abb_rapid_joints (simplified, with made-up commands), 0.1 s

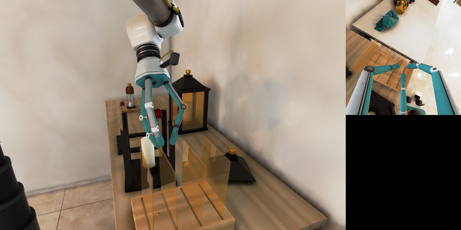R joints 114 50 -122 104 -98 103 57, 458 -377 1028, -8 -56 -82, -99 14 0, 25, tips 0 -19 199, 16 10 199, -16 9 199. Torso joints 402. Camera 295 -761 1250, 41 84 -35, 90 -44 -1
MoveAbsJ [114.4,50.2,-121.5,104.3,-97.7,103.5,56.7], v10, fine, tool0;
g_MoveTo 25.5;
Set_thumb [0.0,-19.5,199.4];
Set_index [16.3,9.7,199.1];
Set_middle [-16.5,9.5,199.2];
Set_torso [402.3];

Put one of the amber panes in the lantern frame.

MoveAbsJ [113.5,50.4,-121.8,104.5,-98.5,102.6,57.0], v80, fine, tool0;
g_MoveTo 25.9;
Set_thumb [0.0,-19.8,199.3];
Set_index [16.7,9.8,198.9];
Set_middle [-16.7,9.5,199.2];
